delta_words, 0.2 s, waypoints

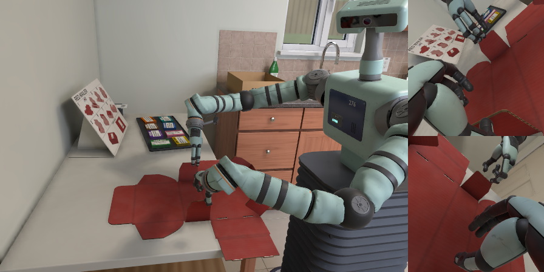R -6 455 931, 1 100 -3, -4 -3 -100, 33, tips 13 17 105, 18 62 106, 3 63 105. L 14 473 735, -13 96 24, 46 27 -85, 28, tips 13 -11 91, 13 -67 92, 5 -37 62. Base. Camera 1359, 2 36 93, 100 -5 0

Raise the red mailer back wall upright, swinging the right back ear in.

R left 32 up 2 away 27 tipnear 2 ccw 2 tipleft 1 close 13t501512497i500490498m500496499 L right 22 up 12 away 29 tipnear 5 cw 2 tipright 2 open 1t500501500i500500500m500500500 B500500500
